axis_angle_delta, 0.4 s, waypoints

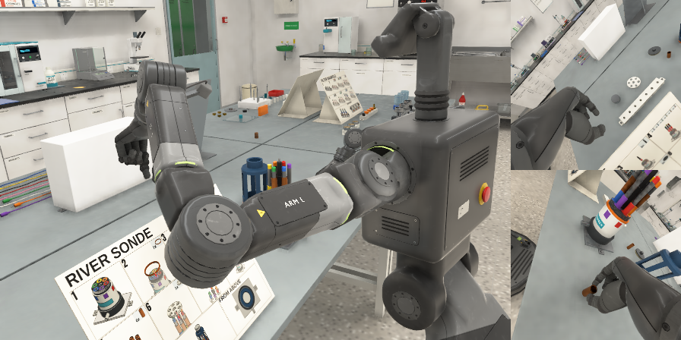R 421 -224 36, 1 0 -100, 26 97 0, 7, tips 15 31 125, 15 63 126, 6 43 74, -10 40 66, -21 39 60. L 382 440 332, 0 0 -100, -100 0 0, 9, tips 15 -30 124, 15 -65 125, 6 -43 74, -10 -40 66, -22 -39 60. Base. Camera -345 830 626, 69 -64 -34, -69 -72 -3

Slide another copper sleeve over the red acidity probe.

right rotation: 0.50 0.86 -0.12 0.5; gripper: 0.0; thumb: 0.0 0.6 -0.2; index: 0.1 -0.8 -0.1; middle: 0.0 0.0 -0.1; ring: 0.0 0.0 0.0; little: 0.0 0.0 -0.1
left position: 0.0 0.0 0.0; gripper: 1.0; thumb: 0.0 0.0 0.0; index: 0.0 0.0 0.0; middle: 0.0 -0.1 0.0; ring: 0.0 -0.1 -0.1; little: 0.0 0.0 0.0
base: 0.0 0.1 0.0
